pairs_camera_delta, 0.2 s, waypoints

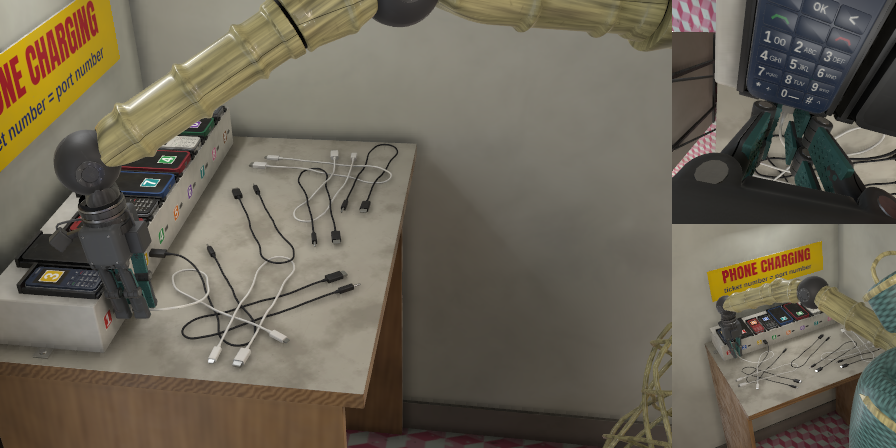R -295 114 1265, 15 85 51, 18 -53 83, 15. Base. Camera 802, -4 -85 -52

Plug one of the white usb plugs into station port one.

position x=-10 y=+0 z=+3 rotation rx=+0.1 ry=-0.8 rz=+1.0 grip=-14 | base forward=+0 left=+0 turn_left=+0.0
